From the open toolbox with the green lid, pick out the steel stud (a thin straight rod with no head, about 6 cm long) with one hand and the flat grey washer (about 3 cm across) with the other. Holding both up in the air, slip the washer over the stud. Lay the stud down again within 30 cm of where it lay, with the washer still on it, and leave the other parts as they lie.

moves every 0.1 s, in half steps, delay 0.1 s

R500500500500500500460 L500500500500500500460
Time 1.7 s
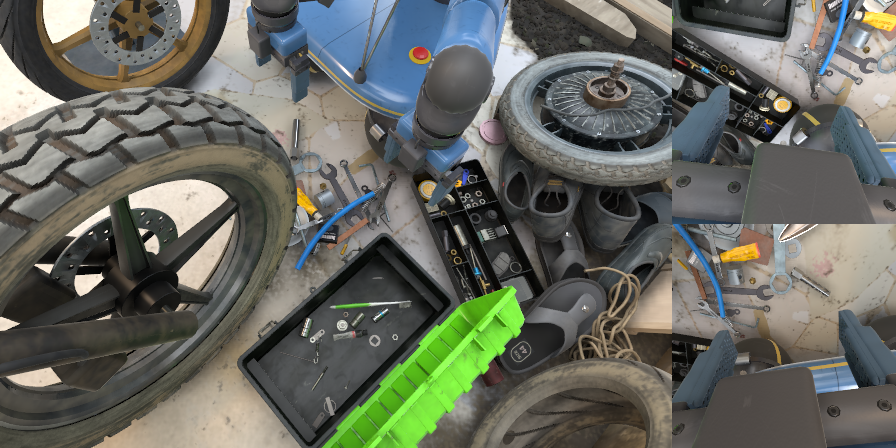C567 R483653386500600500435500576094e492615463 L539653336500600500435500576094e566619408

R504494497498498499460 L500502496500496500460
R508486490496494500460 L498506487497492501460
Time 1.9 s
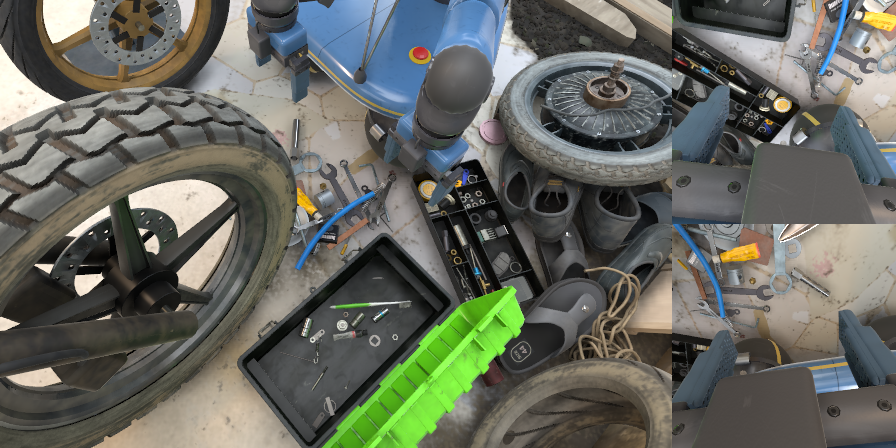C567 R483653386500600499434501575094e492615463 L539653336500600500434500575094e566619408

R516474479492486498500 L496514475495484502500
R525460468486478497460 L494522462493474501460
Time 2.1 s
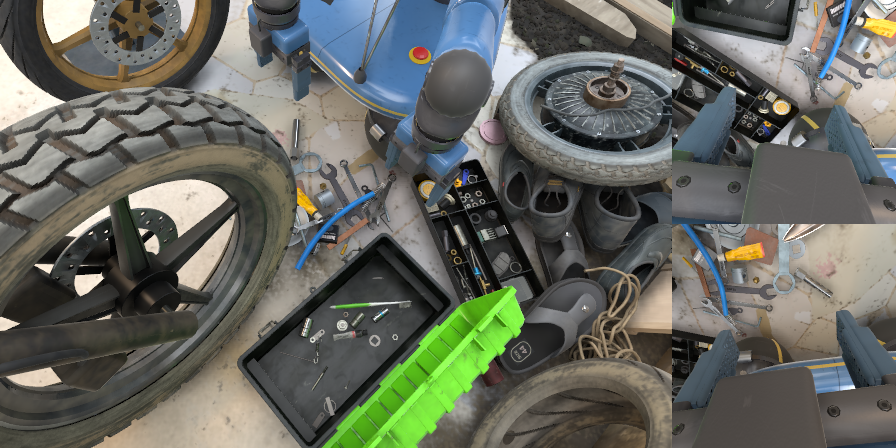C567 R484651384500600497432502573083e492615462 L539654334500600499431501573076e565619407

R528452463482472495466 L494528453492468502470
R530446459482470495500 L494530449492466502500
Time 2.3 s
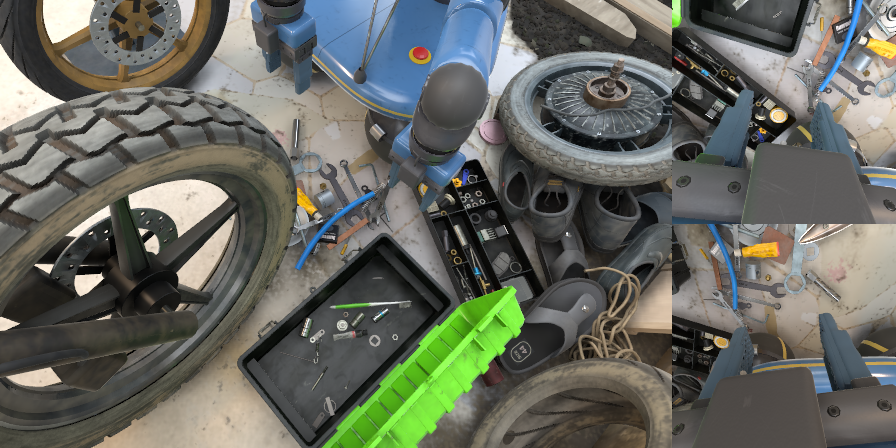C567 R488645379503599490423509564047e492614460 L538658328499600495421502562040e564619404

R530446459481470496500 L494530446490464501500
R529446461481470496500 L493532448490464501500
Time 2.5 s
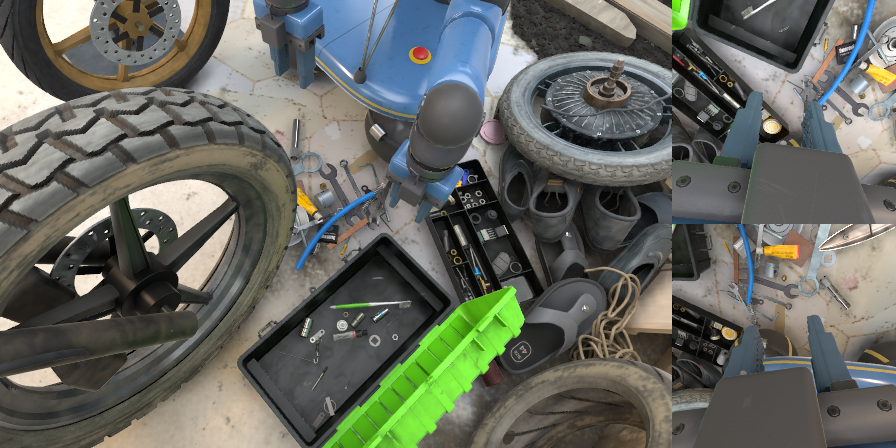C567 R491639375506598484417514554042e493613457 L537662322500600492414504550039e563618401

R526446462482470495500 L493530448490466501500
R524448461482470495500 L494530449490466501500
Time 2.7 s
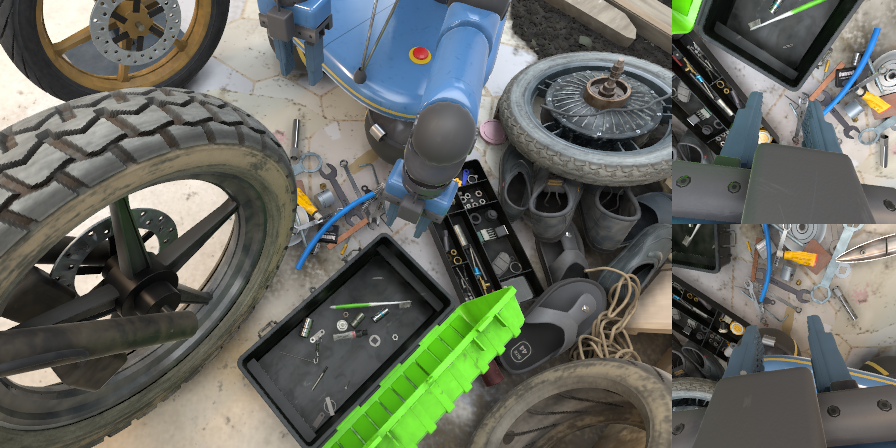C567 R494633371510597478411519542042e493612455 L537665317501599489408505538039e562618398

R521448462481470494500 L495530447489464503500
R520446463481470494500 L493530448489464503500
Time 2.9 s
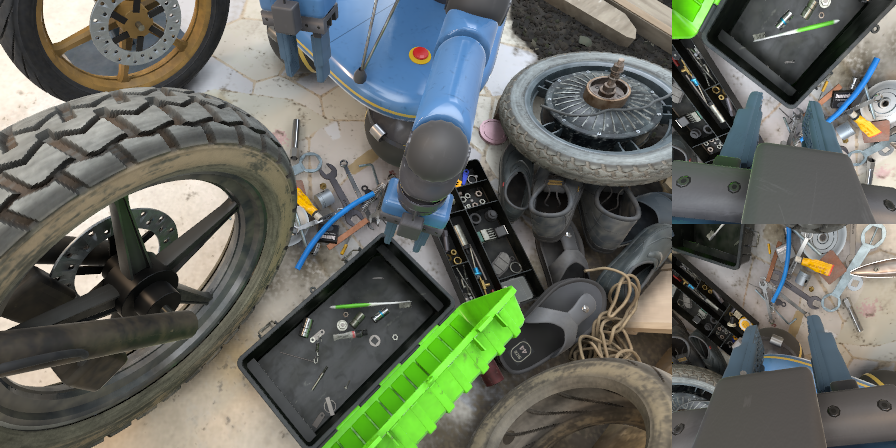C567 R497627366515595472408524530042e492611452 L536669311502599485403505525039e561618395

R519446462482470495500 L494530449490466501500
R518448464482470495500 L494528449490466501500
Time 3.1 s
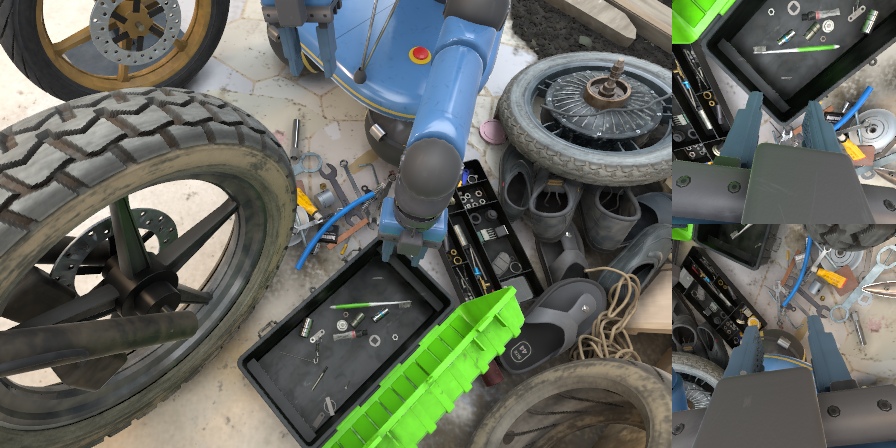C567 R499621362521592468405527518042e492609448 L535672305503598482401506511039e560617391

R517450466482470495500 L494528449489464503500
R515448465482470495500 L494530449490464501500
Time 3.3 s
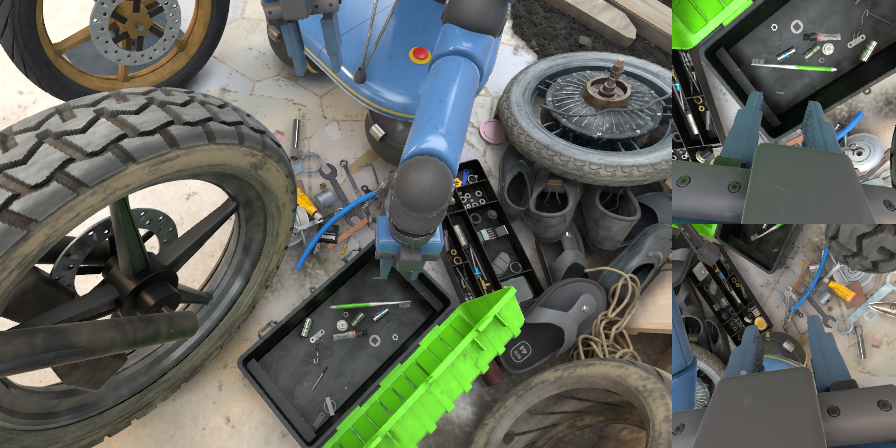C567 R501616358526590465405530505042e491608445 L535676299505598479400505497039e558616387

R513448464482470495500 L494530449492466502500
R511450465482470495500 L494530449491466504500
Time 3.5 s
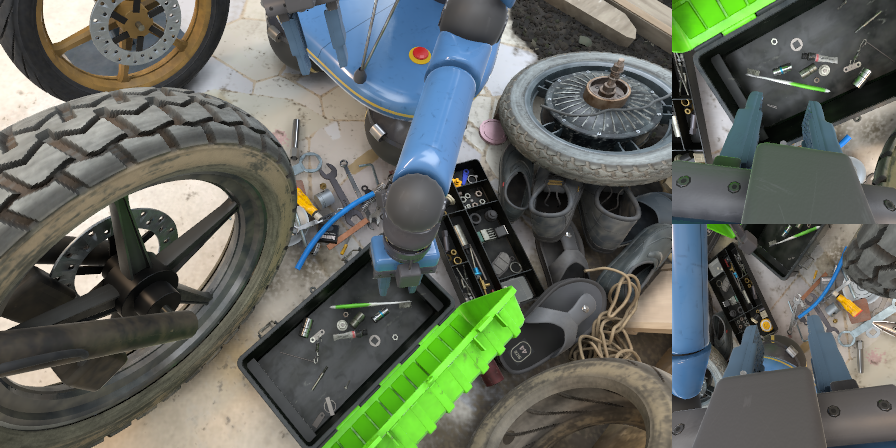C567 R502610354532587462405531491042e490605441 L534679293508597477401504484039e556615382

R511450465482470495500 L494528449489466503500
R511450465482470495500 L495526451490468501500
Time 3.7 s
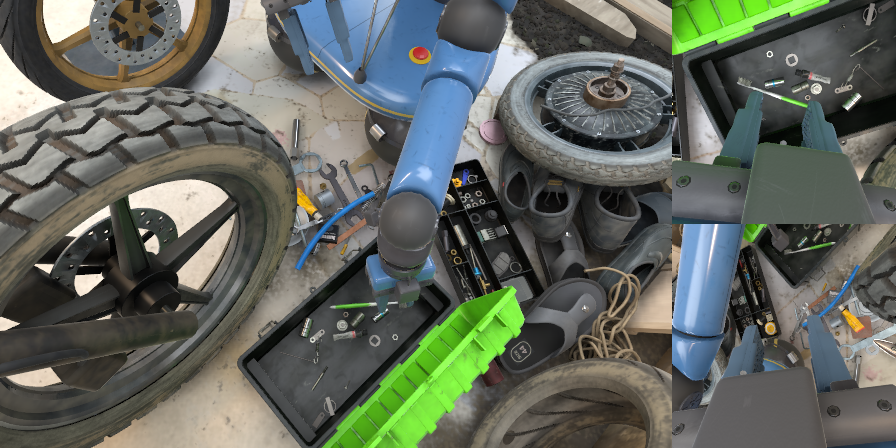C567 R503604350538583461408532478042e489603437 L534683288510596474404502471039e555613377

R508450465482470495500 L496522461493474501500
R507452467482472495500 L498514476495482502500
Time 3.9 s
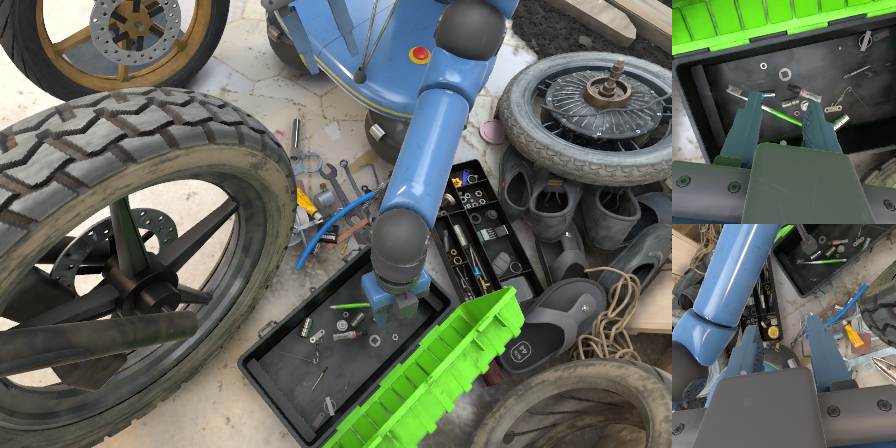C567 R504599346545580460412532466042e487600433 L533685283513595473408501461039e553611372

R505462475486476497500 L498506487497490501500
R503474483490484497500
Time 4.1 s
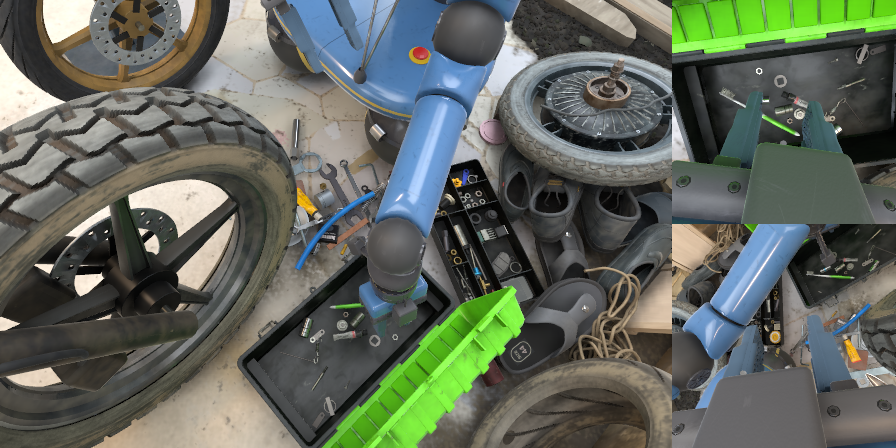C567 R505594343550577460416531455042e486597430 L533686282513595472410500457039e552610370

R500486491495492497500
L500500500
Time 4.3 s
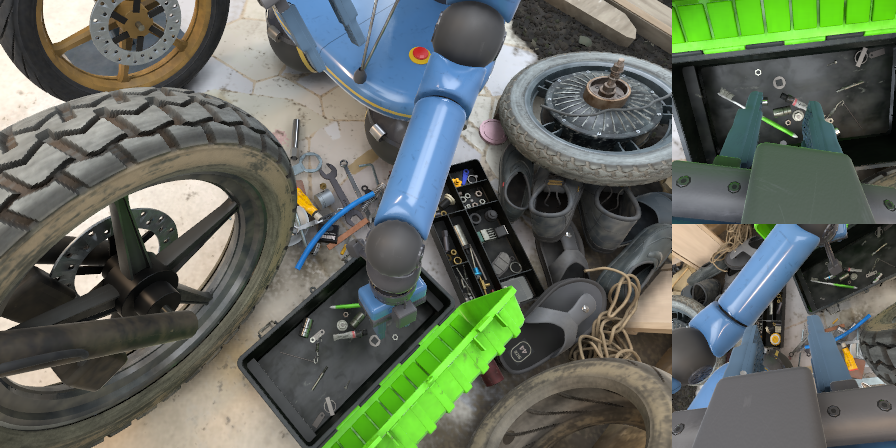C567 R505593342552576460418531452042e485596429 L533686281514595472410500457039e552610370

hold
R502500501
hold
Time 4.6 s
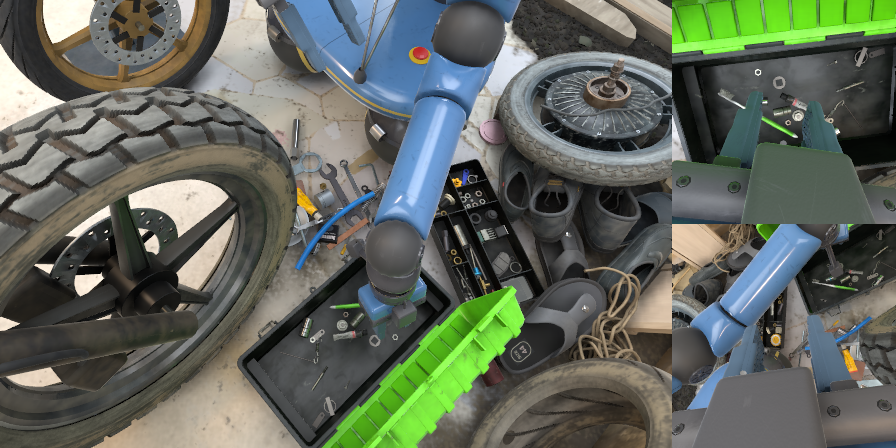C567 R505593342552575460418531452042e485596429 L533686281514595472410500457039e552610370

hold
R500500500
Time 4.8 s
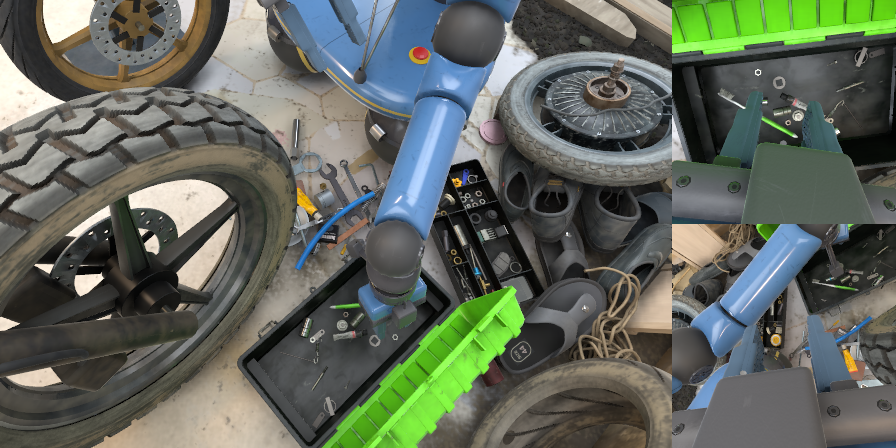C567 R505593342552575460418531452042e485596429 L533686281513595472410500457039e552610370

R500506500e500508500 L500506500e501508503
R500518500e500520500 L500518500e501520503
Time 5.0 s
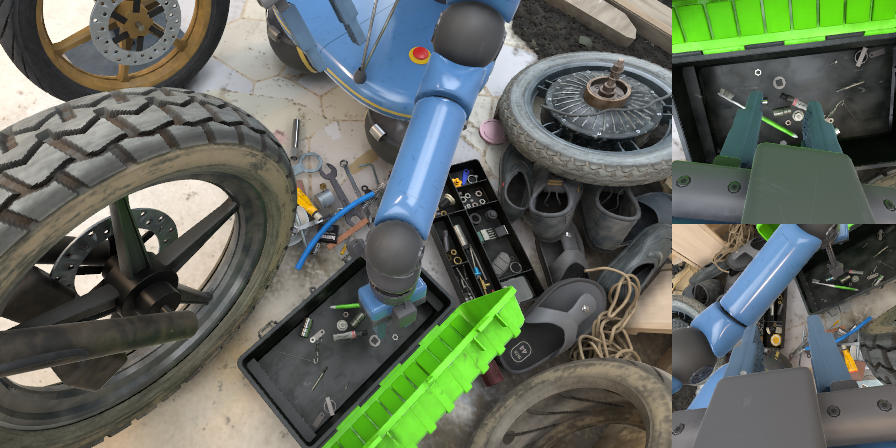C567 R505593342552575460418531452042e485596429 L533686281513595472410500457039e552610370

R500532500e500532500 L500532500e501532503
R500542500e500540500 L500542500e500540500
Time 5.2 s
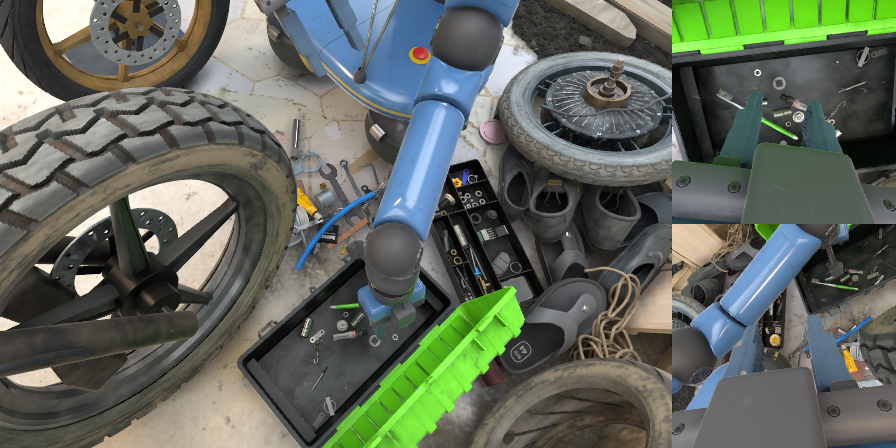C567 R505597342552575460418531452042e485600429 L533691281513595472410500457039e552614370

R500550500e501546503 L500550500e498542499
R500550500e501546503 L500550500e498542499
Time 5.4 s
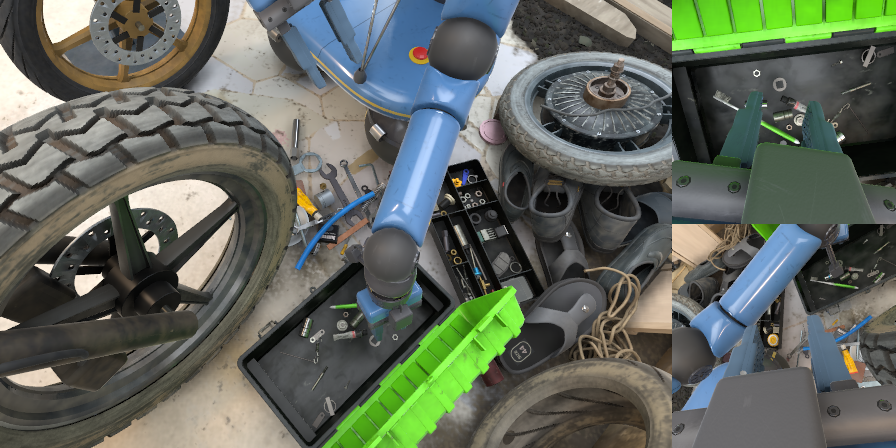C567 R505603342552575460418531452042e485605430 L533696281514595472410500457039e552618370

R500546500e501544503 L500546500e500542500
R500542500e500542500 L500542500e500542500
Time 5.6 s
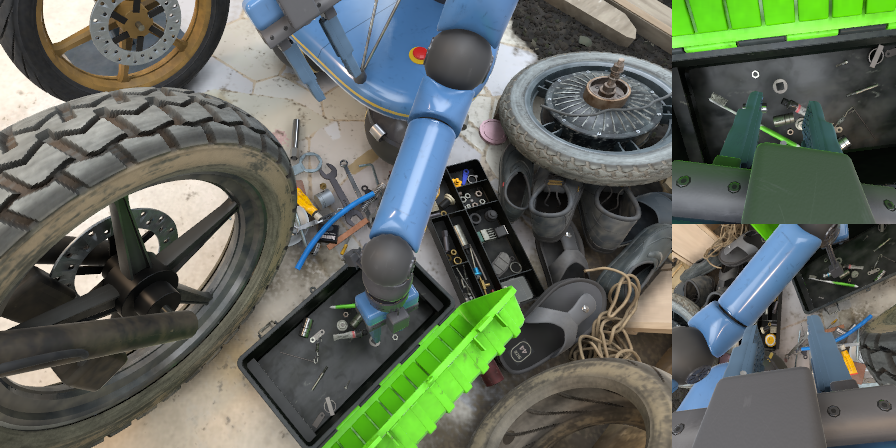C567 R505608342552575460418531452042e485610430 L533702281514595472410500457039e552623369

R500540500e500542500 L500540500e500542500
R500540500e500540500 L500540500e500542500
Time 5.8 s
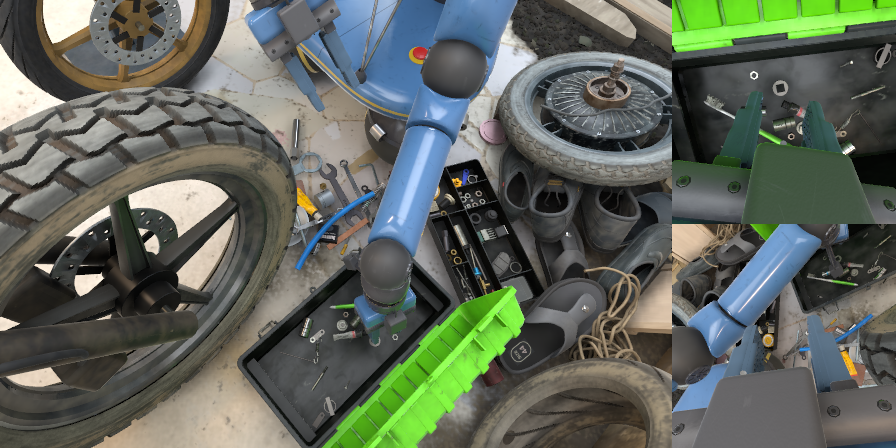C567 R505613342552575460418531452042e485615430 L533706281514595472410500457039e552628369

R500540500e500540500 L500540500e500540500
R500538500e500540500 L500538500e500540500
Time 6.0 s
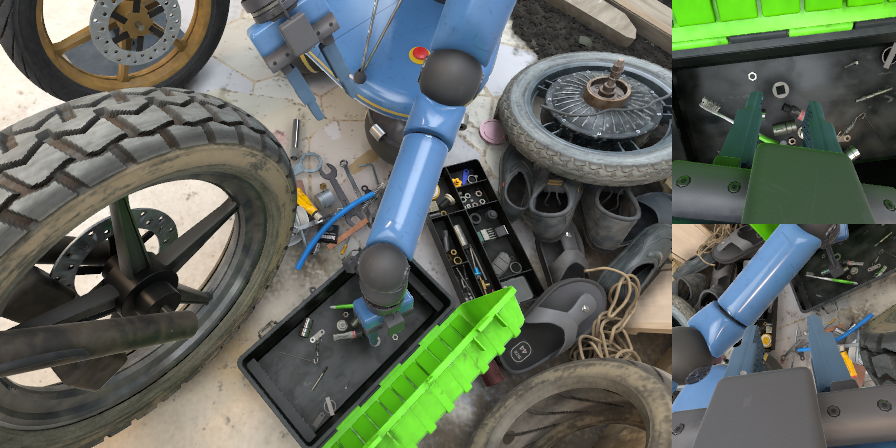C567 R505617342552575460418531452042e485619430 L533711281514595472410500457039e552632369

R500538500e500540500 L500536500e501542503
R500538500e501540498 L500538500e501542503
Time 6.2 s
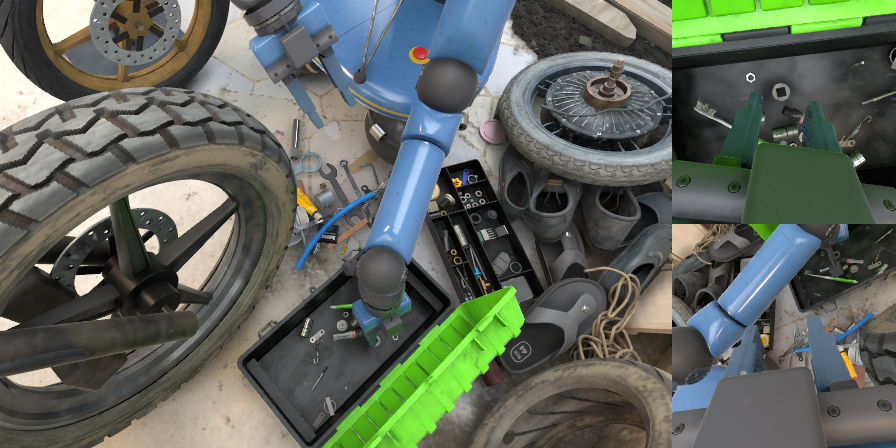C567 R505622342552575460418531452042e485624430 L533715281513595472410500457039e552637370

R500540500e500540500 L500542500e500542500
R500540500e500540500 L500542500e500542500
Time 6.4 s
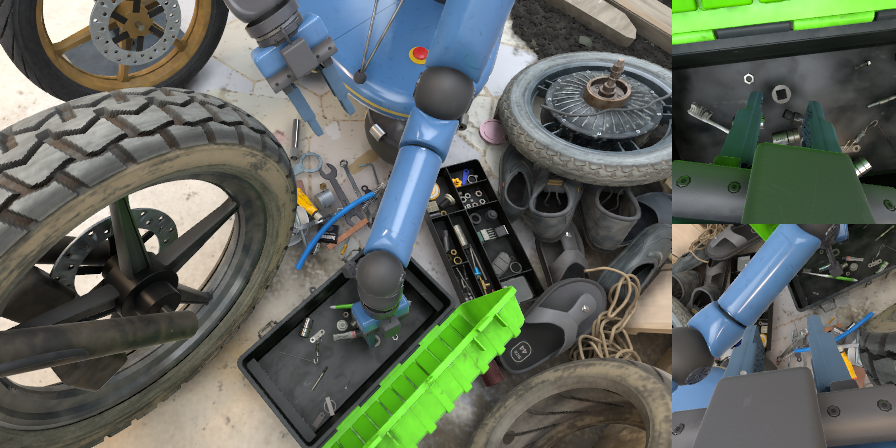C567 R505626342552575460418531452042e485628430 L533720281513595472410500457039e552641370

R500538500e501540498 L500538500e501542503
R500528500e500536496 L500528500e502544505
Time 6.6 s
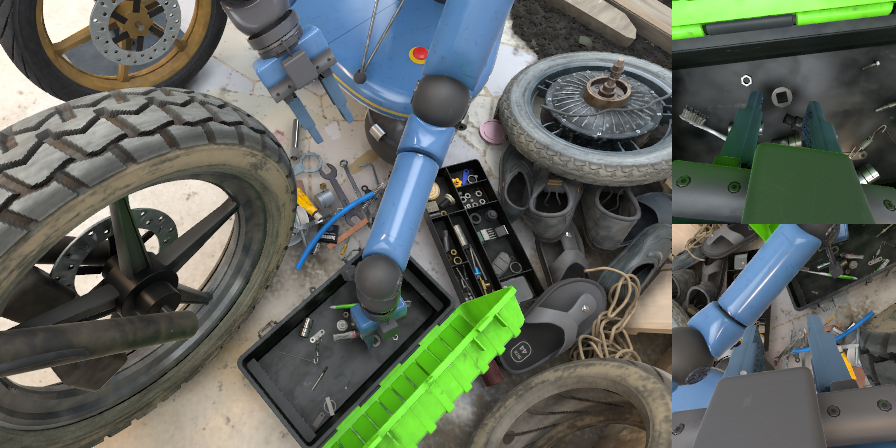C567 R505630342552575460418531452042e485631430 L533723281513595472410500457039e552644370

R500516500e500524496 L500516500e502532505
L500506500
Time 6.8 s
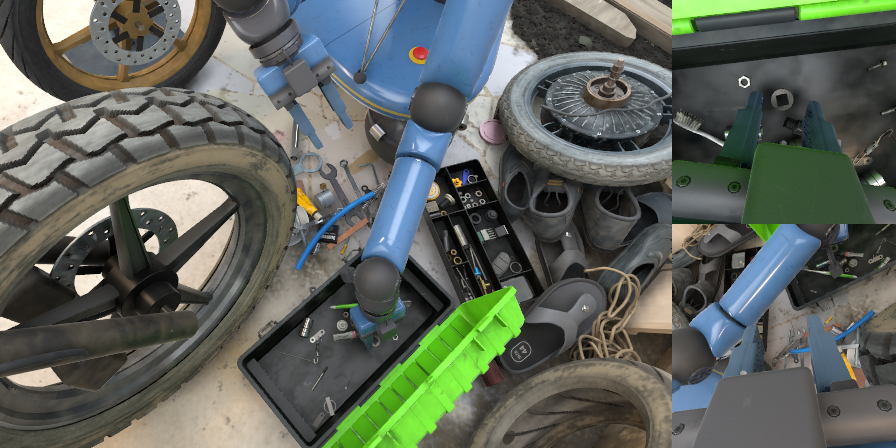C567 R505633342552575460418531452042e485636429 L533726281513595472410500457039e552650370

hold
hold
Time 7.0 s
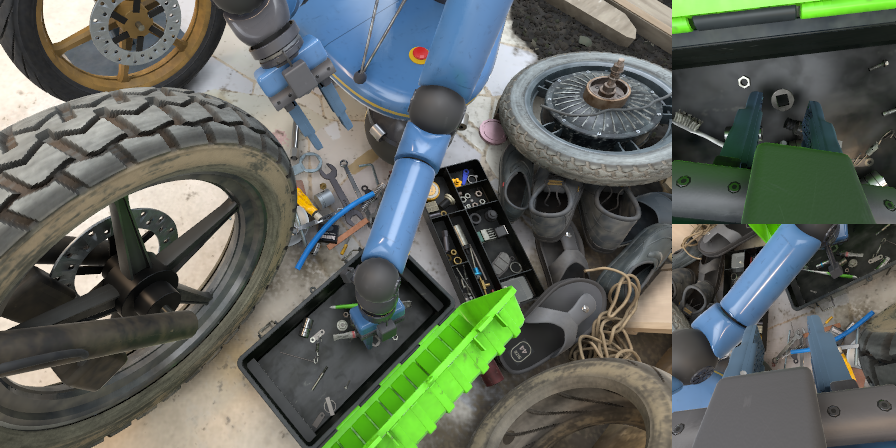C567 R505632342552575460418531452042e485636429 L533726281513595472410500457039e552650370

hold
hold
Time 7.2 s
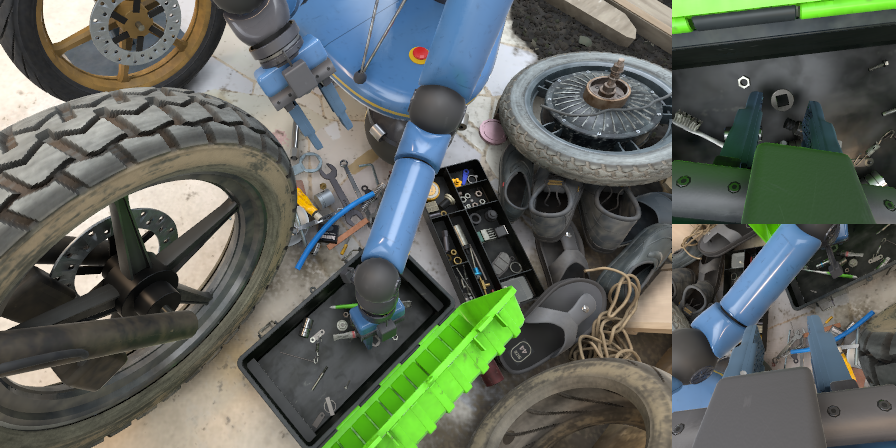C567 R505633342552575460418531452042e485636429 L533726281514595472410500457039e552650370

L502506497
L503516490
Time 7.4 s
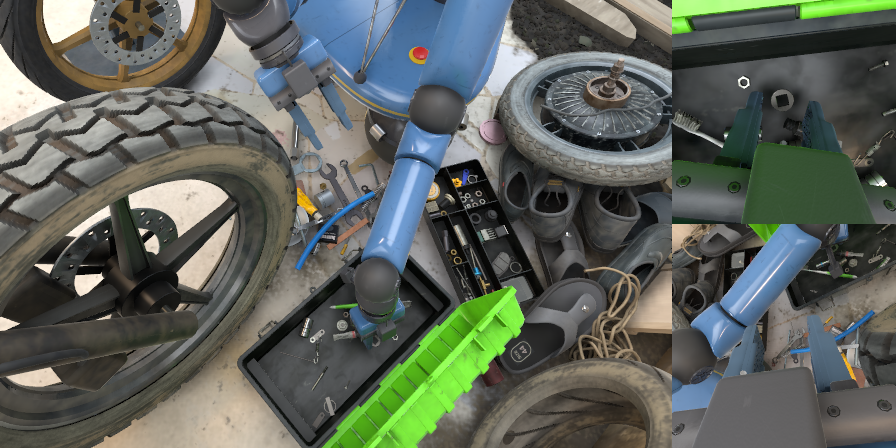C567 R505633342552575460418531452042e485636429 L533727281513595472410500457039e552650370

L504526489500498500500
L504530489
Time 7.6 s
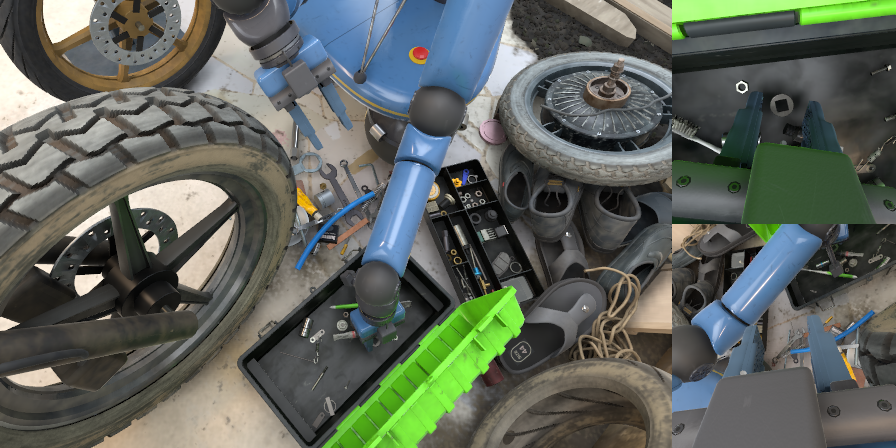C567 R505633342552575460418531452042e485636429 L534730280514595473410500456039e551648367

L504528493
L501524498
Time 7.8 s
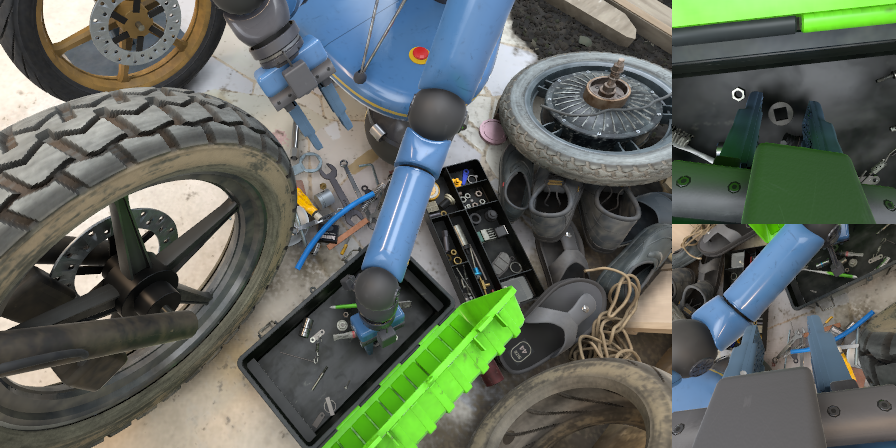C567 R505633342552575460418531452042e485636429 L534733279514595473410500456039e551647365

L500516500
L500510500
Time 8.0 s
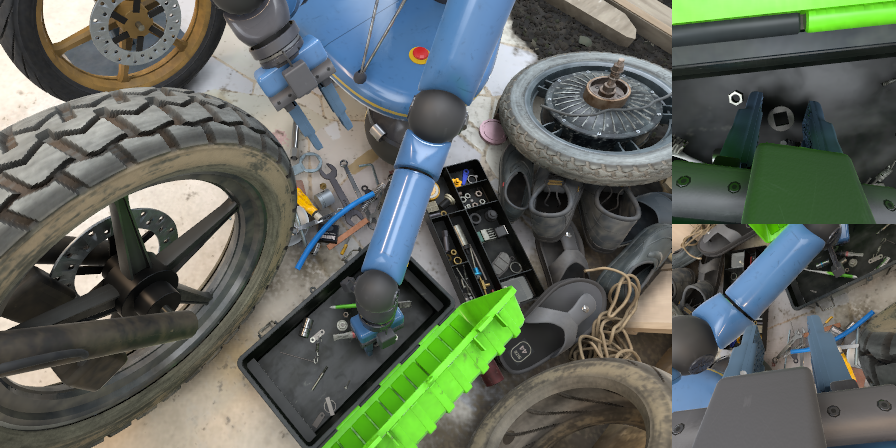C567 R505633342552575460418531452042e485636429 L534735279514595473410500456039e550647364

hold
L500502500
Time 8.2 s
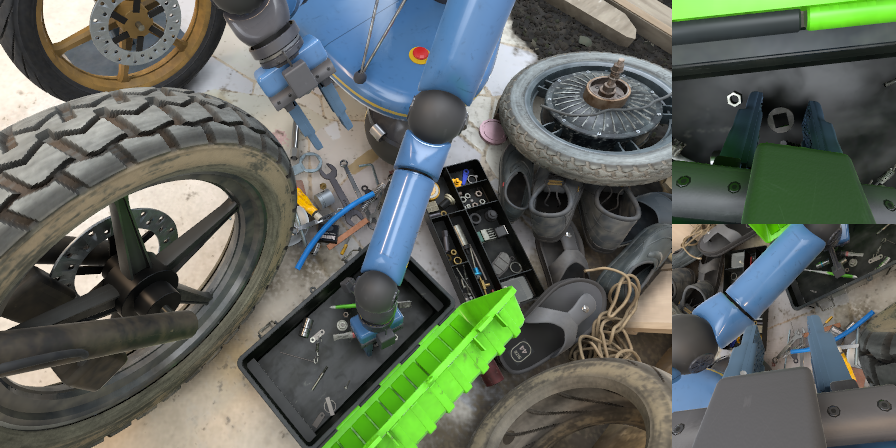C567 R505633342552575460418531452042e485636429 L534735279514595472410500456038e550646364

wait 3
L500500500500500500462
hold
hold
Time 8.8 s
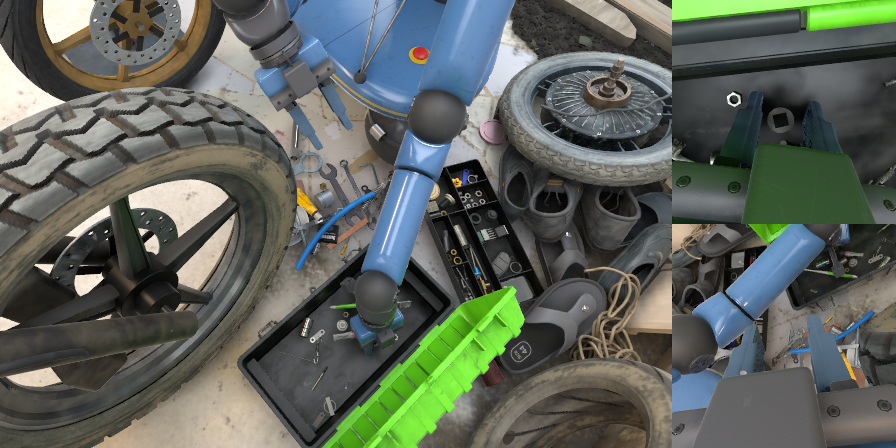C567 R505633342552575460418531452042e485636429 L534735279514595472410500456039e550646364

hold
hold
